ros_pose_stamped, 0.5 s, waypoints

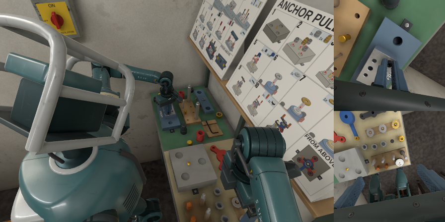R 383 -97 1122, 0 0 -100, 0 -100 0, 110. L 303 469 891, 0 0 -100, -93 -37 0, 11. Base. Camera 202 -268 1605, 9 72 -69, 99 -16 -3
right_pose: {position: {x: 0.3829, y: -0.0971, z: 1.1223}, orientation: {x: -1.000, y: 0.001, z: 0.000, w: 0.000}}
right_gripper: {position: 0.1100}
left_pose: {position: {x: 0.3027, y: 0.4691, z: 0.8913}, orientation: {x: 0.829, y: -0.559, z: 0.000, w: 0.001}}
left_gripper: {position: 0.0106}
base: {forward: 0.0000, left: 0.0000, turn_left: 0.000}

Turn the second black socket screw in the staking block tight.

right_pose: {position: {x: 0.3830, y: -0.0968, z: 1.1220}, orientation: {x: -1.000, y: 0.001, z: 0.000, w: 0.000}}
left_pose: {position: {x: 0.3027, y: 0.4694, z: 0.8918}, orientation: {x: 0.495, y: -0.869, z: 0.001, w: 0.001}}
left_gripper: {position: 0.0000}
